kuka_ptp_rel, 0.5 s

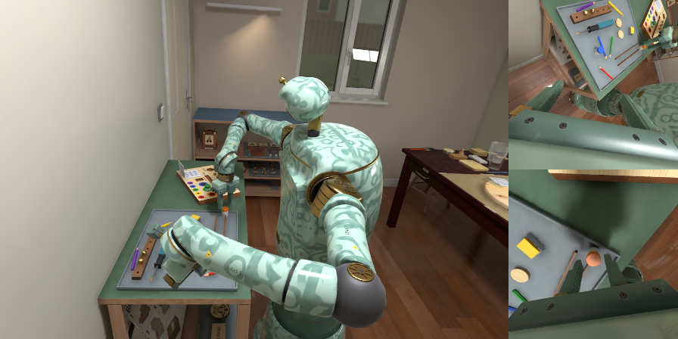R joints 101 62 -114 137 -131 88 -78, 339 -241 60, 1 0 -100, -78 -63 -1, 40. L joints 117 80 -105 111 151 -86 8, 425 297 220, 2 -60 -80, -68 -59 43, 105. Torso joints 298. Base. Camera 367 873 735, -11 -90 -41, -99 10 6

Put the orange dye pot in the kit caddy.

R: PTP_REL {A1 -2.04, A2 -0.62, A3 -0.76, A4 -1.09, A5 -1.71, A6 -1.64, A7 0.91}
